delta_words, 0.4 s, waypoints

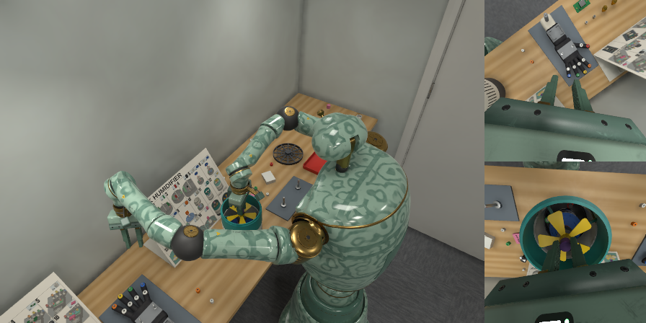R -63 1037 813, -1 100 1, -36 0 -93, 20. L -401 931 607, 2 94 -34, -100 -1 -8, 28. Base. Camera 1251, -4 69 72, 100 6 0

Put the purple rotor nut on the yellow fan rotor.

R left 4 down 2 tipaway 0 close 20 L right 0 B500500500
